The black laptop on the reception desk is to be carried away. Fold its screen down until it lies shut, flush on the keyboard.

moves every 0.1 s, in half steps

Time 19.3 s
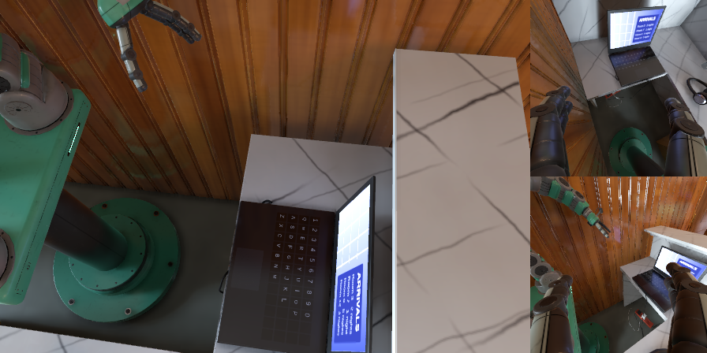C565 R393619260554527580583500444126t500425646i512574647m488574647e303590238 L451641377550576458448488415126t500575645i512426647m488426647e361570381

hold
hold
L502504501502500501500
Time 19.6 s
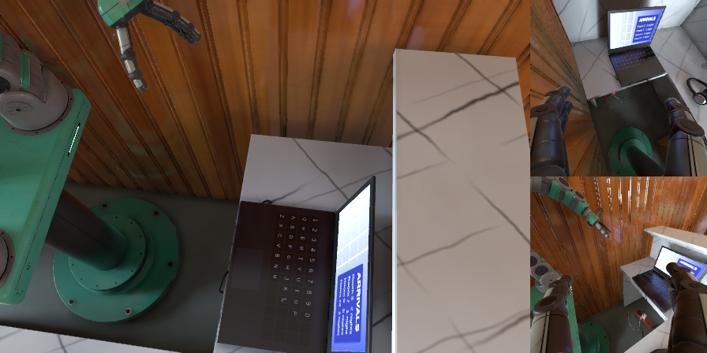C565 R393619260554527580583500444126t500425646i512574647m488574647e303590238 L451641377550576459448488415126t500575645i512426647m488426647e361570381

L505510503504502500500
L511514504508502502500e513500501
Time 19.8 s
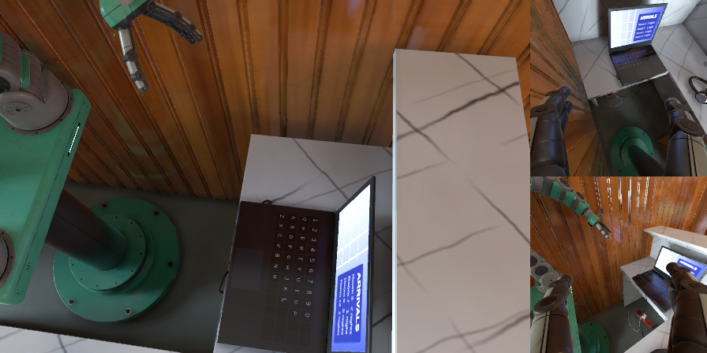C565 R393619260554527580583500444126t500425646i512574647m488574647e303590238 L452643377550577460448489415126t500575645i512426647m488426647e362570380

L515520506512504503500e519500499
L519526507517504503500e524502498
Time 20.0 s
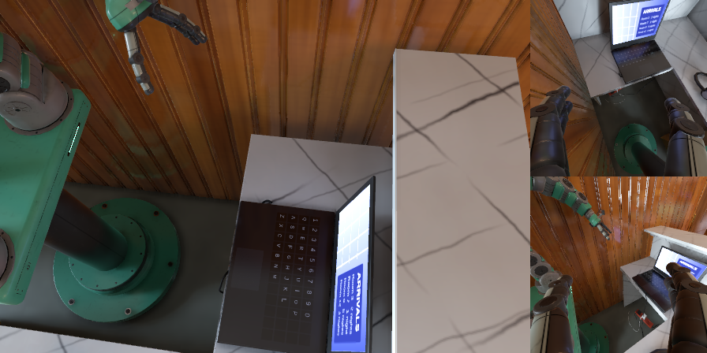C565 R393619260554527580583500444126t500425646i512574647m488574647e303590238 L453645378548580463447493416126t500575645i512426647m488426647e364570381

L524528507520506502500e528504496
L528530507521506500500e532504493
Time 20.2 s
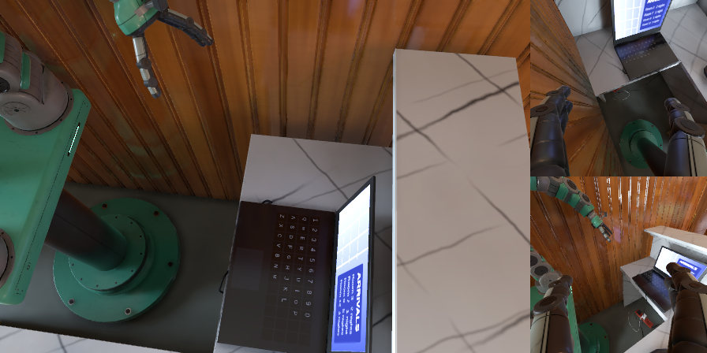C565 R393619260554527580583500444126t500425646i512574647m488574647e303590238 L456648379546583468445498417126t500575645i512426647m488426647e367570380

L533534508523508500500e536506491
L536536505527510502500e541508489
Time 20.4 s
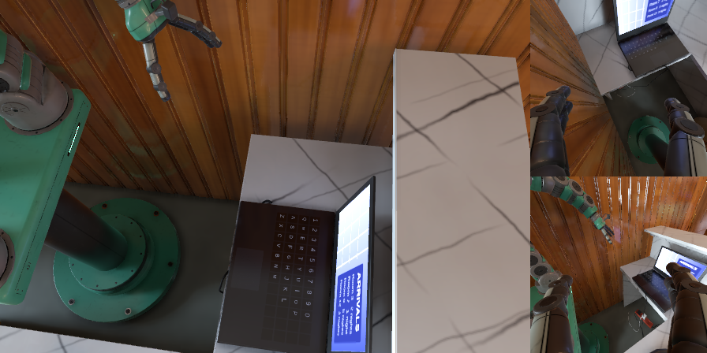C565 R393619260554527580583500444126t500425646i512574647m488574647e303590238 L460652380544586473442505419126t500575645i512426647m488426647e371571380

L545536503529512498500e544510484
L552534498531514495500e544514480
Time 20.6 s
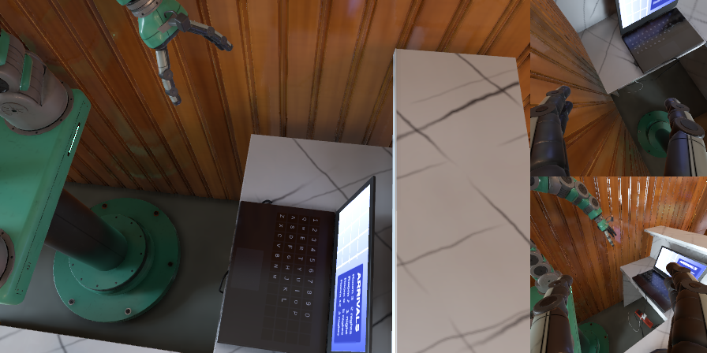C565 R393619260554527580583500444126t500425646i512574647m488574647e303590238 L465656380544588480438513423126t500575645i512426647m488426647e376572378

L557534489532518493500e546516476
L562532481533520491500e547518472
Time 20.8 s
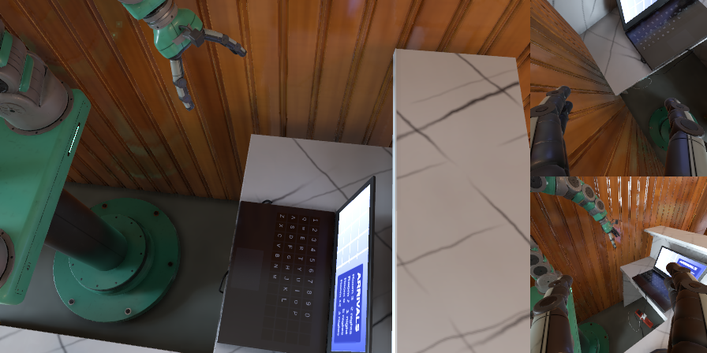C565 R393619260554527580583500443126t500425646i512574647m488574647e303590238 L471659379544589487433523429126t500575645i512426647m488426647e381573376

L565530473532522489500e545522466
L569528462531524486500e545526464
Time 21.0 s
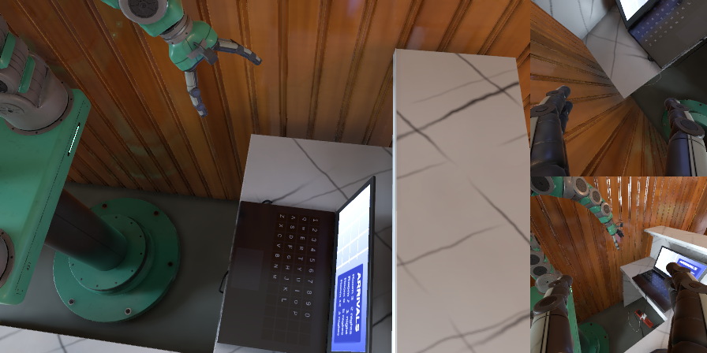C565 R393619260554527580583500444126t500425646i512574647m488574647e303590238 L478662376546589494428533438126t500575645i512426647m488426647e387576373

L573522450531526483500e542526460
L572524436529528482500e541530457
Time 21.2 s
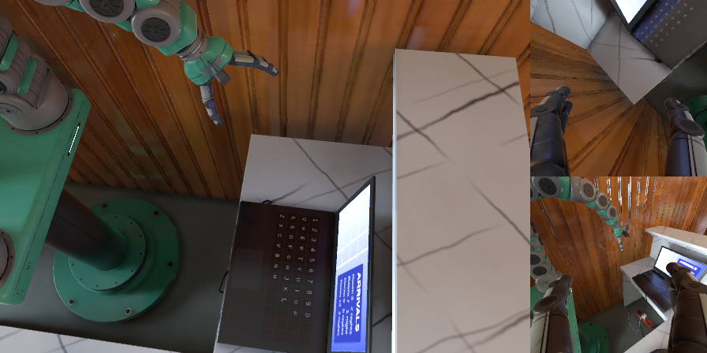C565 R393619260554527580583500443126t500425646i512574647m488574647e303590238 L486665371550587499425542449126t500575645i512426647m488426647e392578369

L571522426526530480500e538532455
L567520414524532479500e535532453
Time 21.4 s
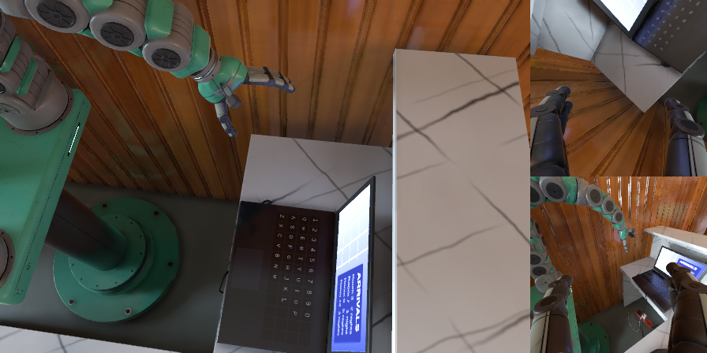C565 R393619260554527580583500443126t500425646i512574647m488574647e303590238 L494667363555584502423551462126t500575645i512426647m488426647e397582364

L561518404521534480500e530534453
L553516394517534480500e526534452
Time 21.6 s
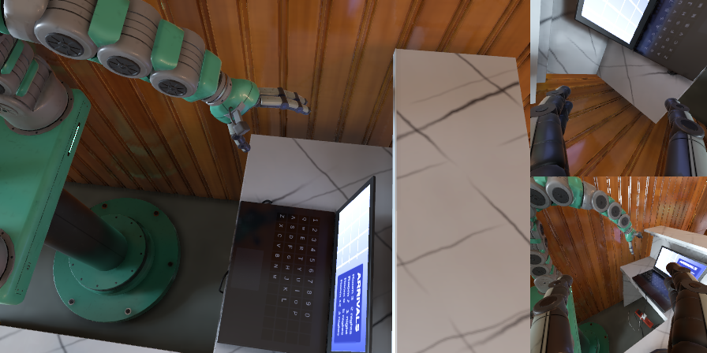C565 R393619260554527580583500444126t500425646i512574647m488574647e303590238 L500668352560580501422558476126t500575645i512426647m488426647e400585359

L548518391514532480500e523534453
L537516390512532479500e519532456
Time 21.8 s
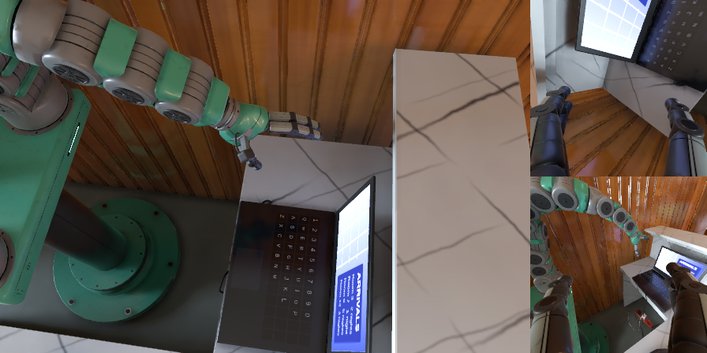C565 R393619260554527580583500444126t500425646i512574647m488574647e303590238 L505670341565576498424564488126t500575645i512426647m488426647e403589353

L530516390511532481500e515530458
L521516394507530483500
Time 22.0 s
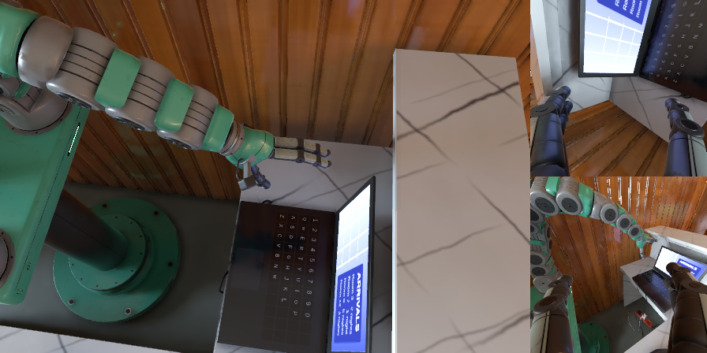C565 R393619260554527580583500444126t500425646i512574647m488574647e303590238 L508672330569572494427569499126t500575645i512426647m488426647e405592349

L513514403505526487500
L508514415503524488500
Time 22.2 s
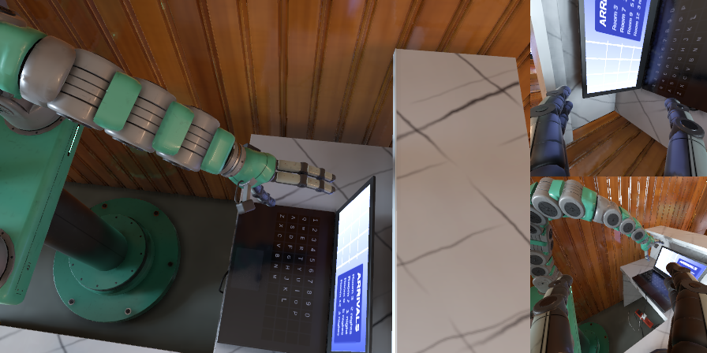C565 R393619260554527580583500444126t500425646i512574647m488574647e303590238 L510673319571570490431572507126t500575645i512426647m488426647e406595344

L504514426502520489500
L500510440502516492500
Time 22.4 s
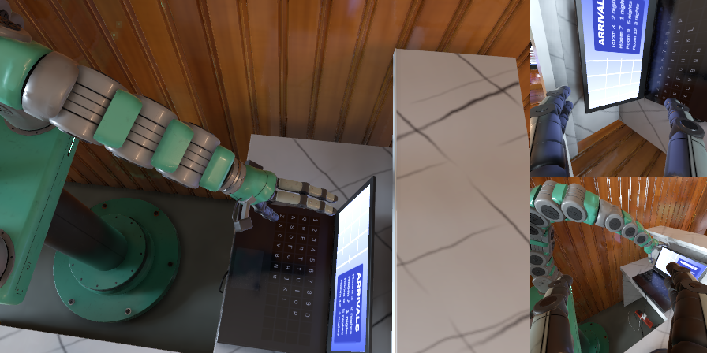C565 R393619260554527580583500444126t500425646i512574647m488574647e303590238 L510675312572568486434574512126t500575645i512426647m488426647e407598341

L499506455501512494500
L499504469500510496500
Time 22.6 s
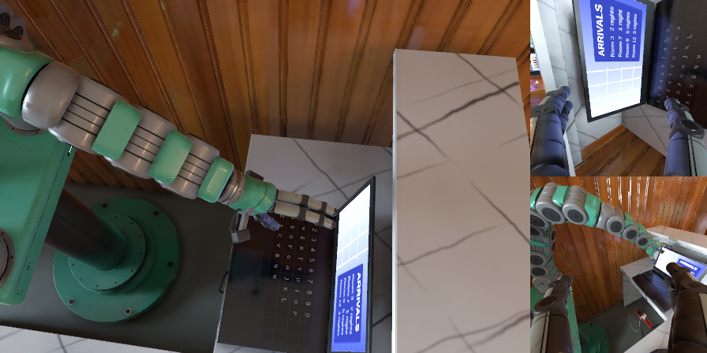C565 R393619260554527580583500444126t500425646i512574647m488574647e303590238 L510675308573566483435575515126t500575645i512426647m488426647e406600339

hold
hold
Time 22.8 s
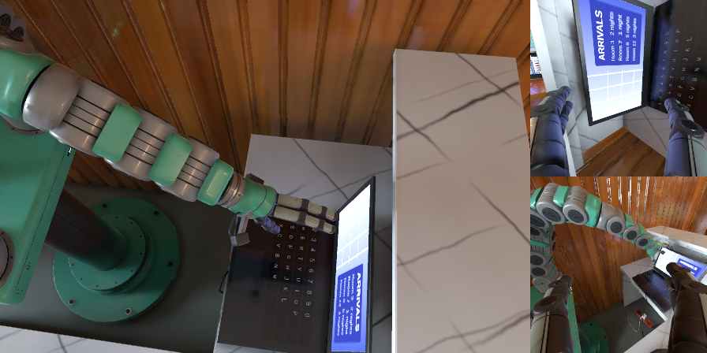C565 R393619260554527580583500444126t500425646i512574647m488574647e303590238 L510675307573566482436575516126t500575645i512426647m488426647e407600339

L500500500
hold
Lt500499500i500501500m500501500
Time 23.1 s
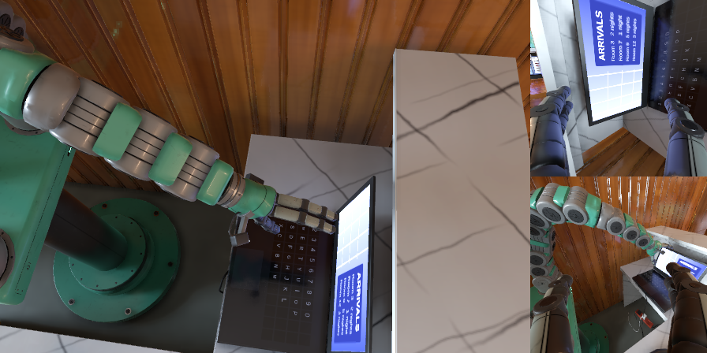C565 R393619260554527580583500444126t500425646i512574647m488574647e303590238 L510675307573566482436575516126t500575645i512426647m488426647e407600339

L514502499t500494500i500506500m500506500e517502503
L536506493t500489500i500511500m500511500e537512503
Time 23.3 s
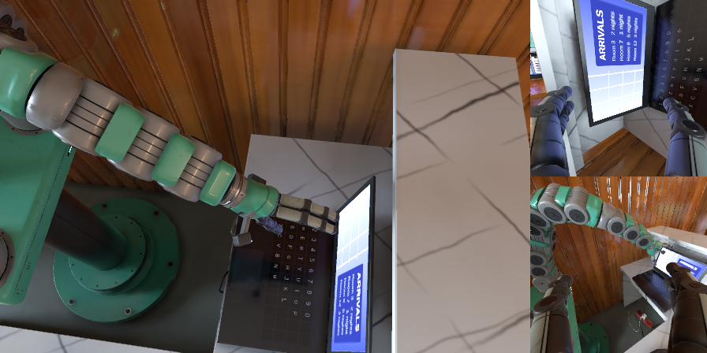C565 R393619260554527580583500444126t500425646i512574647m488574647e303590238 L512675307573566482436575516124t500571646i512430647m488430647e408600339

L564514489t500492503i500506502m500506502e562528504
L586522488t500500499i500500499m500500499
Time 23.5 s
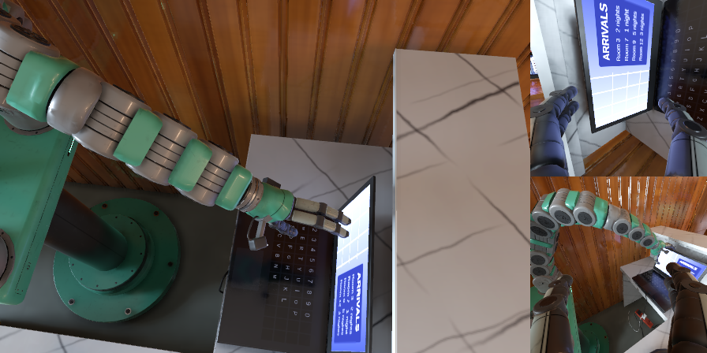C565 R393619260554527580583500444126t500425646i512574647m488574647e303590238 L520677305573566483436575516115t500566647i512434648m488434648e414603340

L596528487t500500499i500502499m500502499
L593538487i500502499m500502499
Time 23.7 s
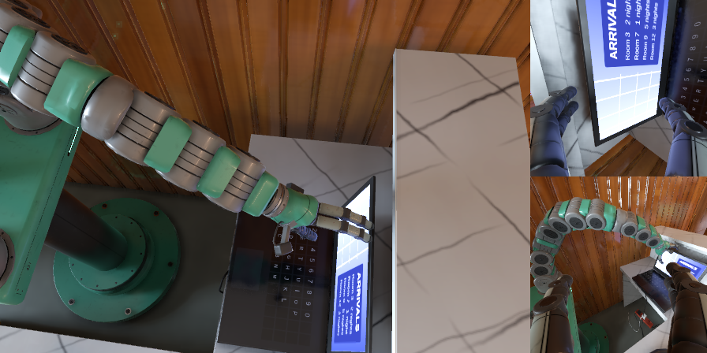C565 R393619260554527580582500443126t500425646i512574647m488574647e303590238 L530680304573567483435575516114t500567646i512435647m488435647e424609341

L576538489t500497500i500503500m500503500
L554544495t500490502i500507502m500507502
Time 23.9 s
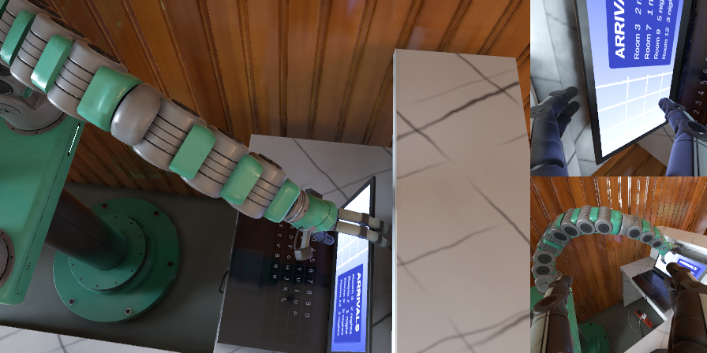C565 R393619260554527580582500443126t500425646i512574647m488574647e303590238 L537684303573566483436575516112t500565646i512436647m488436647e432615343

L528536496t500480502i500515502m500515502
L505528499t500499500i500502500m500502500
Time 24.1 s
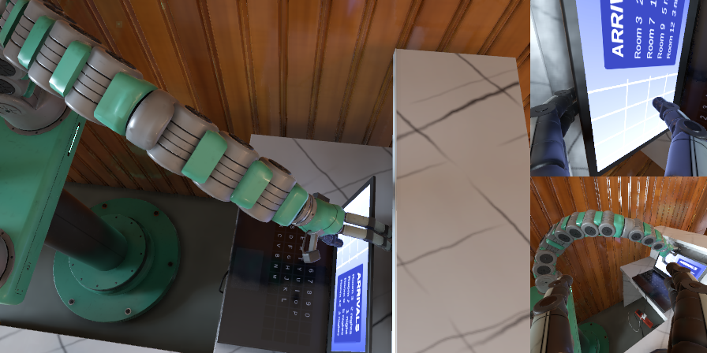C565 R393619260554527580583500444126t500425646i512574647m488574647e303590238 L539688303573566483436575516092t500554647i512445648m488445648e436620344

L486512501t500495500i500505500m500505500
L470500503t500511498i500491498m500491498
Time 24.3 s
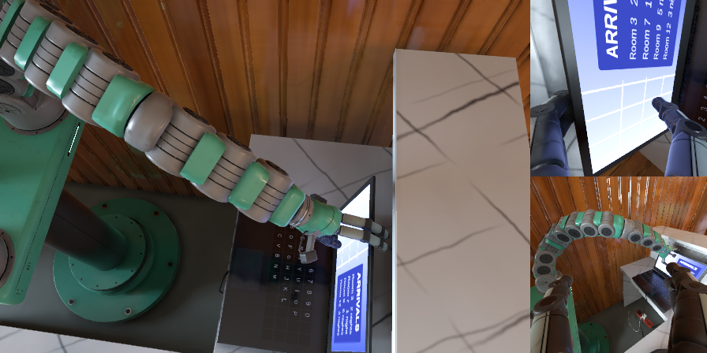C565 R393619260554527580583500444126t500425646i512574647m488574647e303590238 L538688303573566482436575516096t500556647i512442647m488443648e435620343

L447496508i500493499
L426496512i500493499m500493499
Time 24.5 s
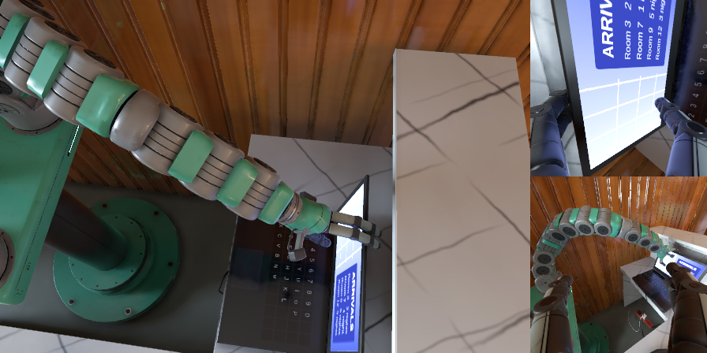C565 R393619260554527580583500444126t500425646i512574647m488574647e303590238 L532688303573565481436576516109t500562646i512435646m488437646e431617342

L409500514501498503500m500496499
L399506515i500501500
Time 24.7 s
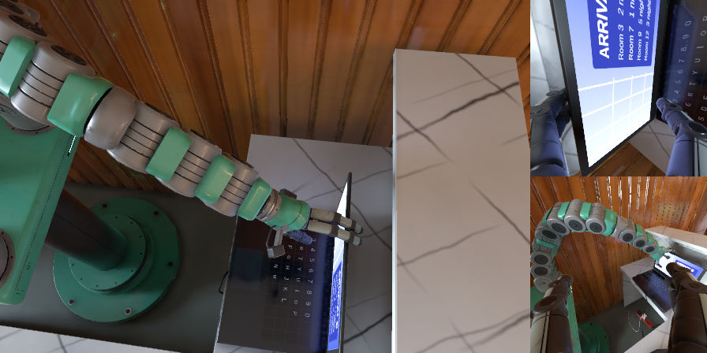C565 R393619260554527580583500444126t500425646i512574647m488574647e303590238 L522688305573566481436575515113t500563646i512432646m488434646e422612339

L394518514i500503500
L396528515502500504500i500505501m500502501
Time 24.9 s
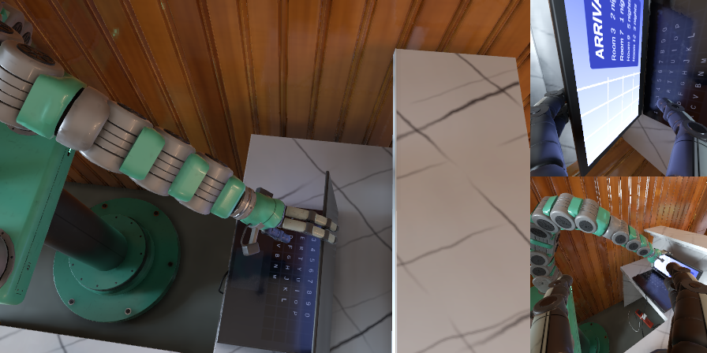C565 R393619260554527580583500444126t500425646i512574647m488574647e303590238 L511689306573566481436575515115t500564645i512431645m488433645e413609337

L399540515i500506501m500503501
L404548513504498505500i500508502m500505501
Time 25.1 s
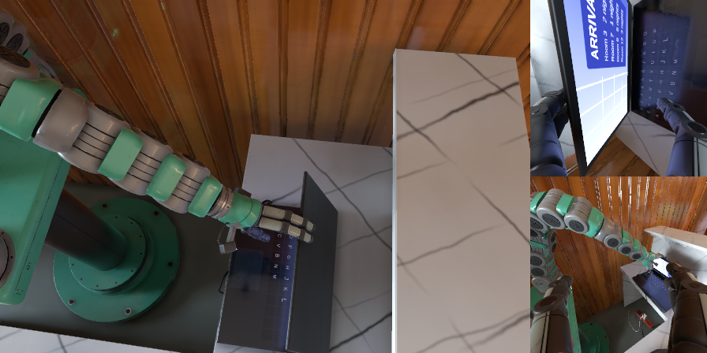C565 R393619260554527580583500444126t500425646i512574647m488574647e303590238 L501693308573566481436575515114t500564645i512432645m488433646e405607335

L406560514i500509502m500505501
L411566513i500508503m500506502
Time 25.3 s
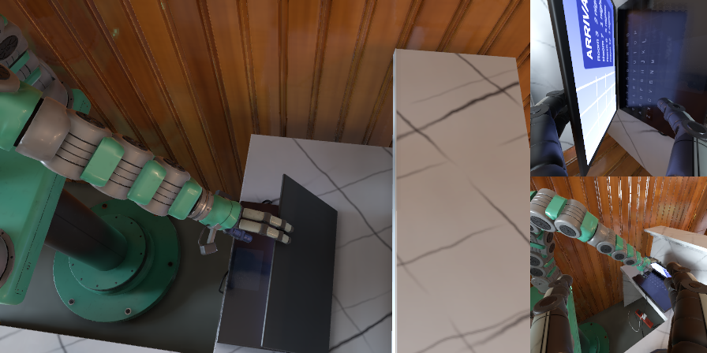C565 R393619260554527580583500444126t500425646i512574647m488574647e303590238 L491699309572567482435575516112t500564645i512435645m488435646e398609333

L418572513504500505500i500507502
L427578510i500507502
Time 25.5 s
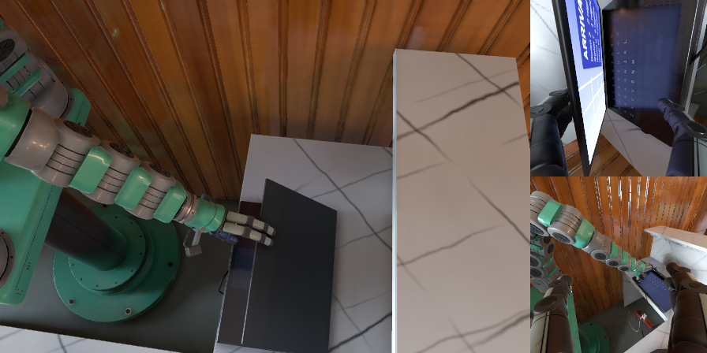C565 R393619260554527580583500444126t500425646i512574647m488574647e303590238 L483707310572567482435574516109t500564646i512437647m488438647e392612330

L434588510501498505500m500501500
L443592506
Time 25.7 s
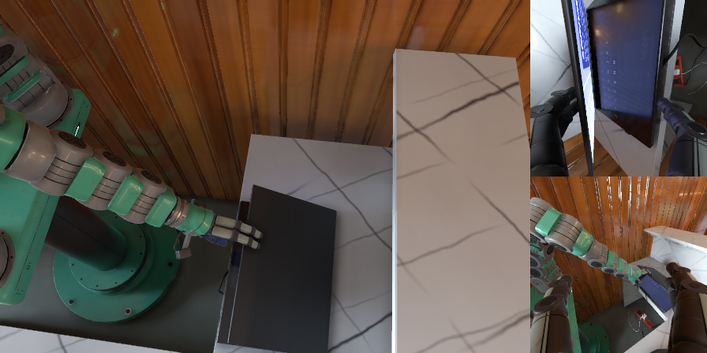C565 R393619260554527580583500444126t500425646i512574647m488574647e303590238 L476716311571568482434573516108t500564646i512439647m488439647e388617326

L455590509502500504500m500499500
L469576505i500503501
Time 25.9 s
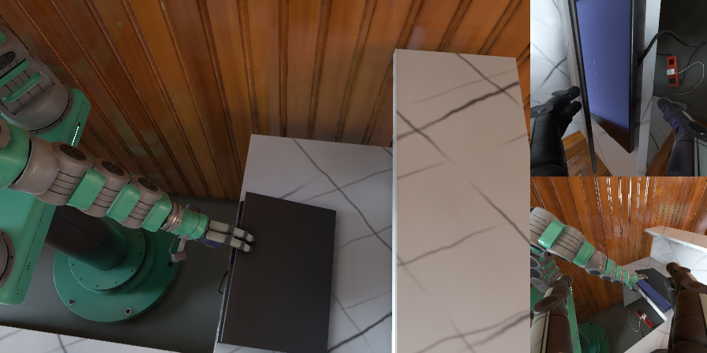C565 R393619260554527580583500444126t500425646i512574647m488574647e303590238 L472725312571569483433573517108t500564646i512439647m488438647e386624323

L483554502501500503500i500502501m500499500
L490538501
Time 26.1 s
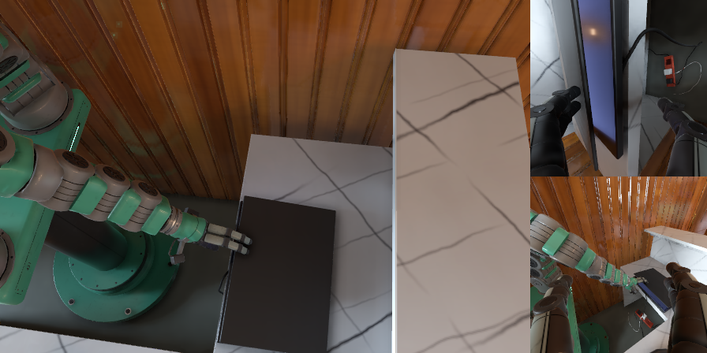C565 R393619260554527580583500444126t500425646i512574647m488574647e303590238 L471730312570569483433572516108t500564646i512439648m488438647e386629321

L496524500i500501500
L497514501i500501500
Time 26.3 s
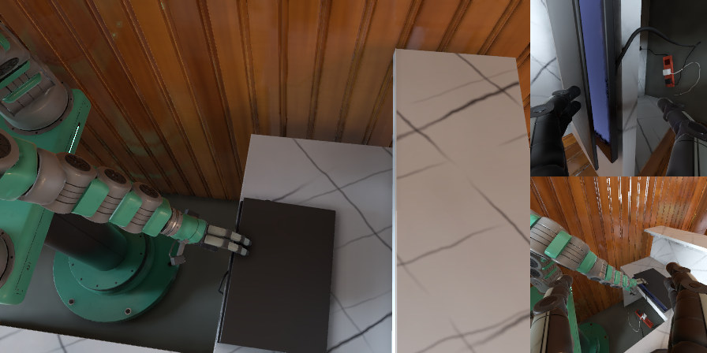C565 R393619260554527580583500444126t500425646i512574647m488574647e303590238 L470732312570569483433572516108t500564646i512439647m488438647e386631320

L497508501i500500499
L497508501
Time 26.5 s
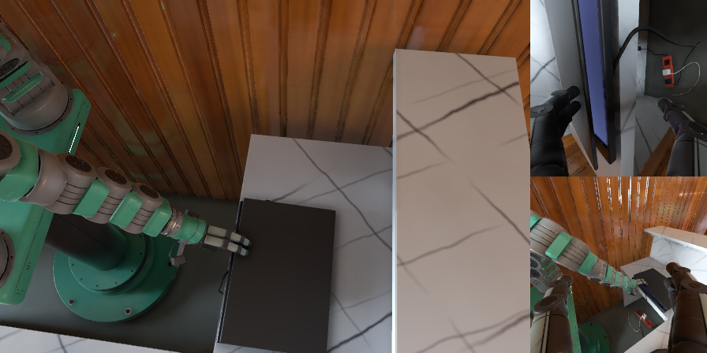C565 R393619260554527580583500444126t500425646i512574647m488574647e303590238 L470733312570569483433572516109t500564646i512438647m488437647e387632319

L498508499
L500508500i500501500
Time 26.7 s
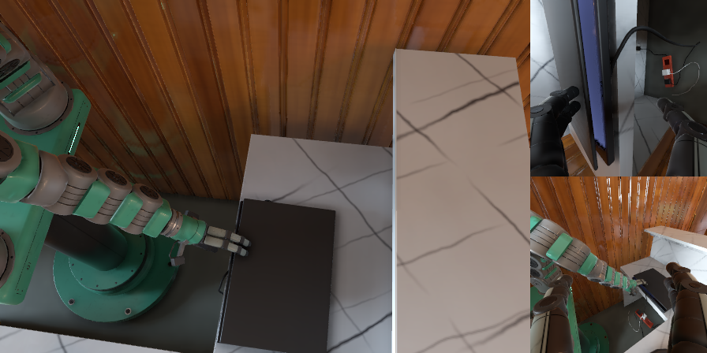C565 R393619260554527580583500444126t500425646i512574647m488574647e303590238 L470734312570569483433572517109t500564646i512438646m488437647e387633319

L500506500
L500506500
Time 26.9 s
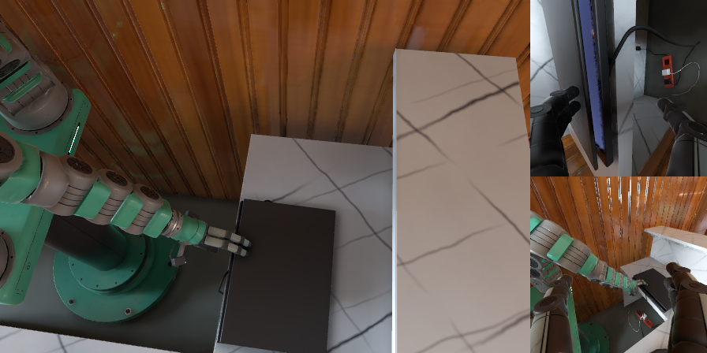C565 R393619260554527580583500444126t500425646i512574647m488574647e303590238 L470735312570569483433572517109t500564646i512438646m488437647e387633319

L500506500i500500501
L499506502
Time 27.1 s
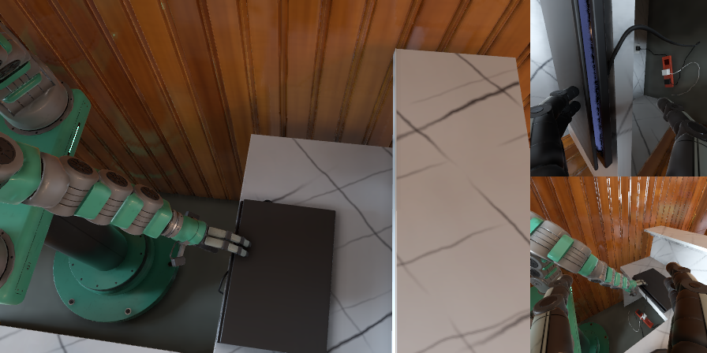C565 R393619260554527580583500444126t500425646i512574647m488574647e303590238 L470735312570569483433572517109t500564646i512437647m488437647e387634319

L499506502m500500499
L500506500i500501500
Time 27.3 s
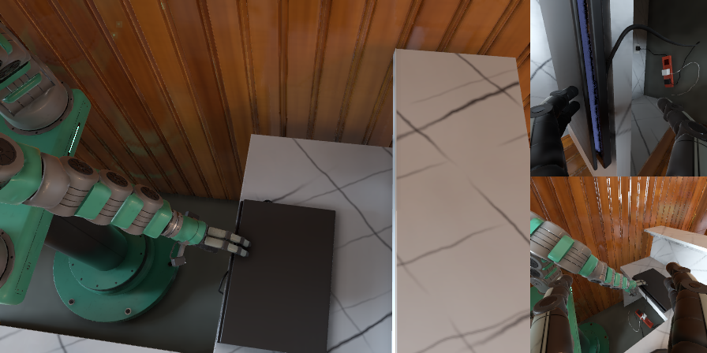C565 R393619260554527580583500444126t500425646i512574647m488574647e303590238 L470736312570569483433572517110t500564646i512436647m488436646e387634319

L500506500
L500506500
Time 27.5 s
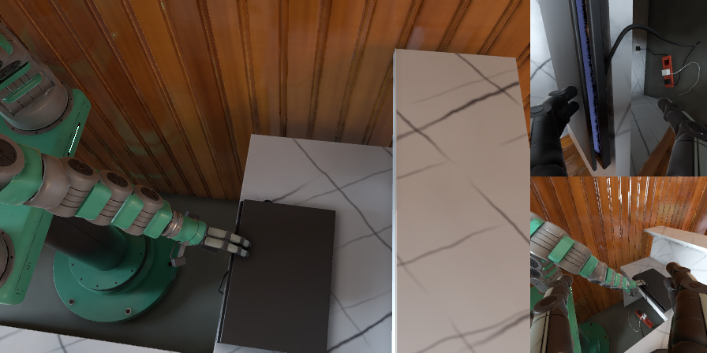C565 R393619260554527580583500444126t500425646i512574647m488574647e303590238 L470736312570569483433572517111t500564645i512435646m488435646e387635318

L500506500m500502501
hold
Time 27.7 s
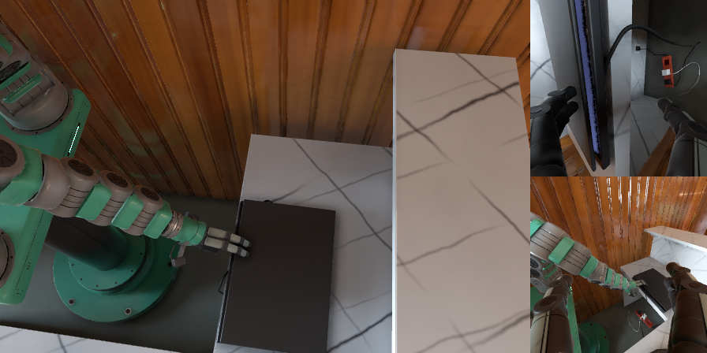C565 R393619260554527580583500444126t500425646i512574647m488574647e303590238 L470736312570569483433572516112t500564645i512435646m488435646e387635318

Li500504501m500503501
Li500505501m500504501
Lt500501500i500504501
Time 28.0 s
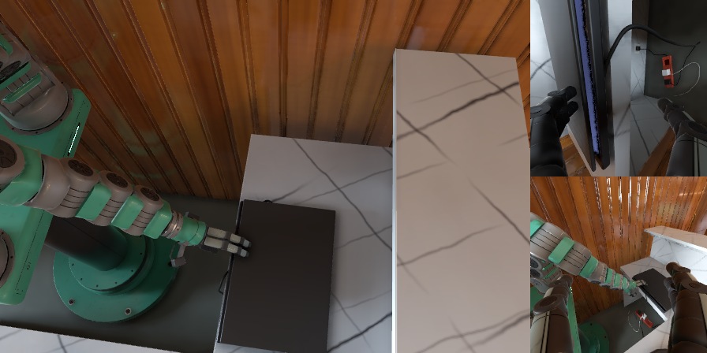C565 R393619260554527580583500444126t500425646i512574647m488574647e303590238 L470736312570569483433572516112t500564645i512435646m488435646e387635318

L500488500t500507500i500498502m500498502
L500464500t500509501i500494502m500492502
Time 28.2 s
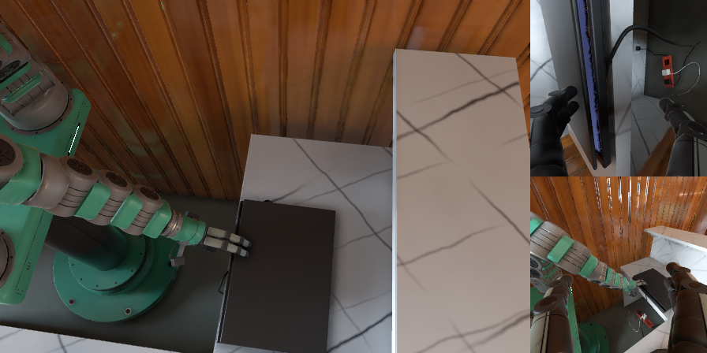C565 R393619260554527580583500444126t500425646i512574647m488574647e303590238 L469735312570569483433572517117t500568646i512434647m488434647e386634318

L495432501i500491501
L486406504t500505500m500494500
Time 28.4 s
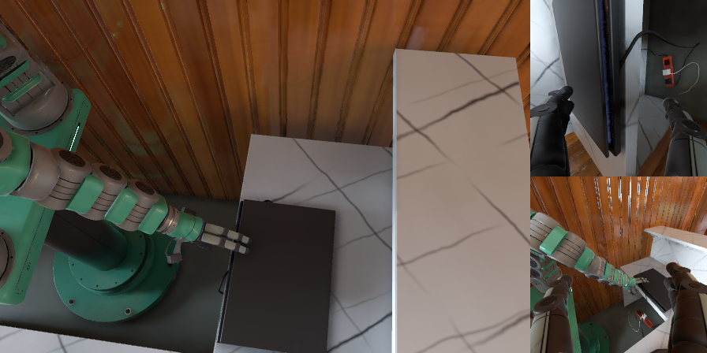C565 R393619260554527580583500444126t500425646i512574647m488574647e303590238 L469727312570569483433572516126t500573646i512427647m488427647e385628321

L477394503i500497499
L468388502m500500499
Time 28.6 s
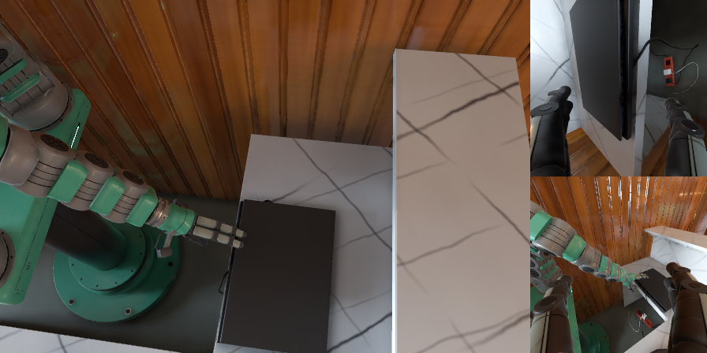C565 R393619260554527580583500444126t500425646i512574647m488574647e303590238 L466715312570569482432572516126t500575646i512426647m488426647e381618325

L459394506
L455396506
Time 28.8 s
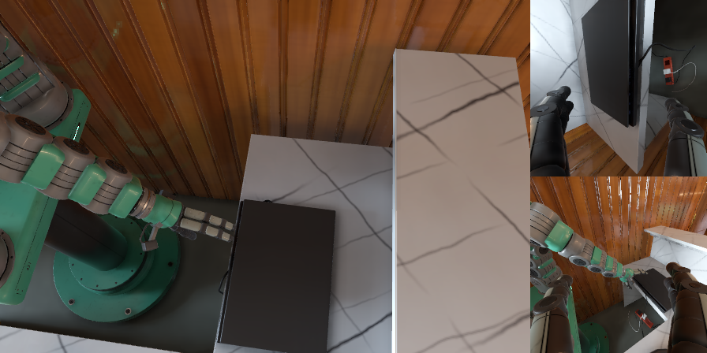C565 R393619260554527580583500444126t500425646i512574647m488574647e303590238 L461704313570570482432572517126t500575646i512426647m488427647e374609330

L457410507
L463432504
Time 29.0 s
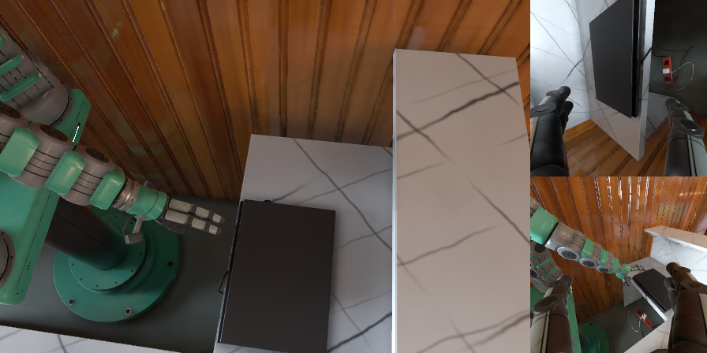C565 R393619260554527580583500444126t500425646i512574647m488574647e303590238 L457695314570569482432572516126t500575646i512426647m488426646e367602334

L476460502
L492484498
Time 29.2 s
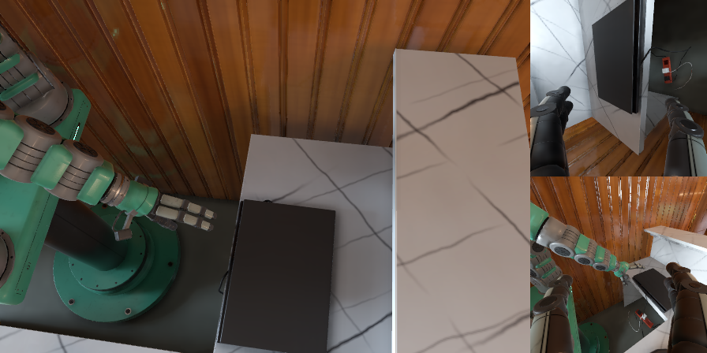C565 R393619260554527580583500444126t500425646i512574647m488574647e303590238 L455692314570569483433572517126t500575646i512426647m488426646e363599336

hold
L500500500
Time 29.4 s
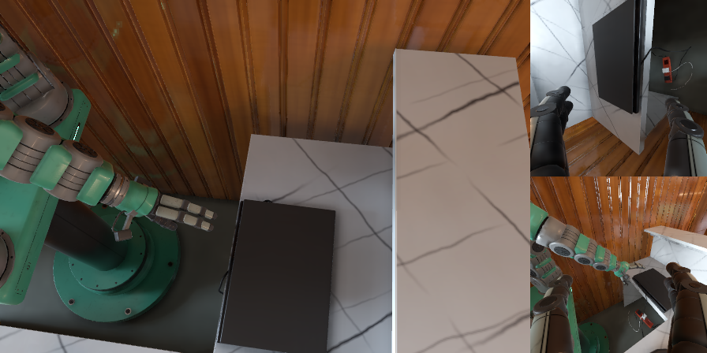C565 R393619260554527580583500444126t500425646i512574647m488574647e303590238 L455692314570570483433572517126t500575646i512426647m488426646e362599336

hold
hold
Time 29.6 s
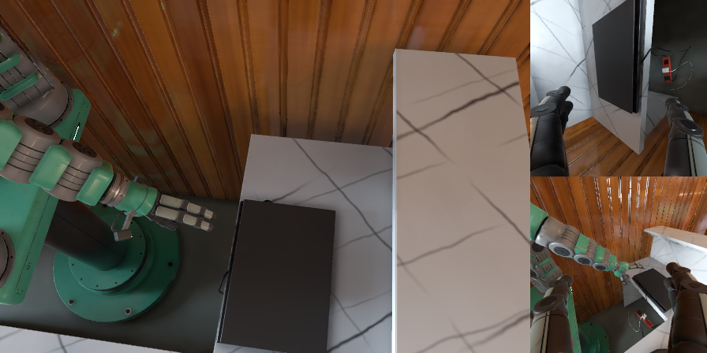C565 R393619260554527580583500444126t500425646i512574647m488574647e303590238 L455692314570570483433572517126t500575646i512426647m488426646e362599336

hold
hold
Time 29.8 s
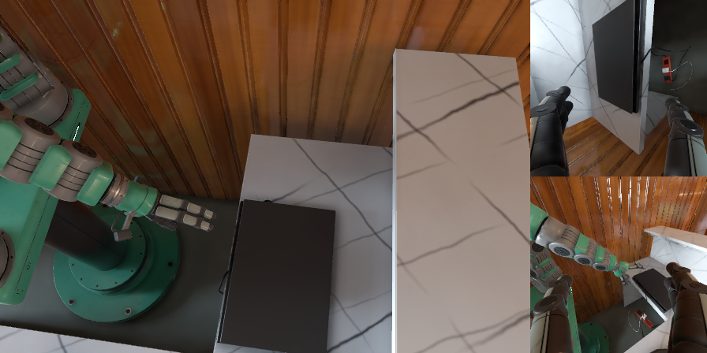C565 R393619260554527580583500444126t500425646i512574647m488574647e303590238 L455692314570570483432572517126t500575646i512426647m488426646e362599336

hold
hold
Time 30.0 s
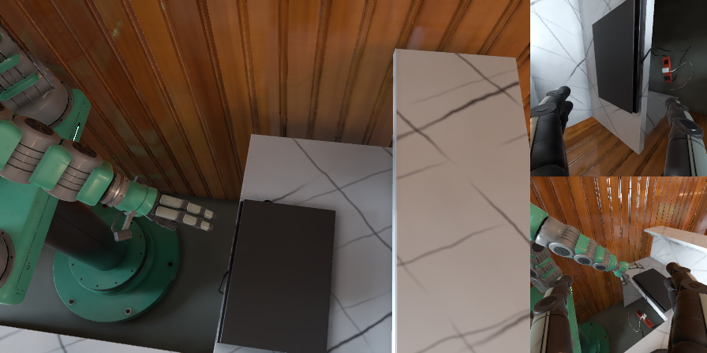C565 R393619260554527580583500444126t500425646i512574647m488574647e303590238 L455692314570570483432572517126t500575646i512426647m488426646e362599336

hold
hold
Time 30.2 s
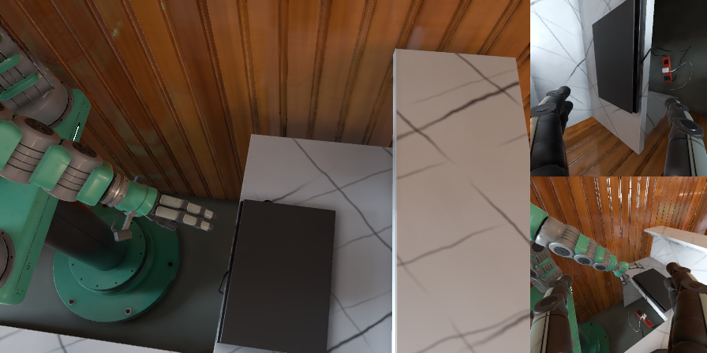C565 R393619260554527580583500444126t500425646i512574647m488574647e303590238 L455692314570570483432572517126t500575646i512426647m488426646e362599336

done
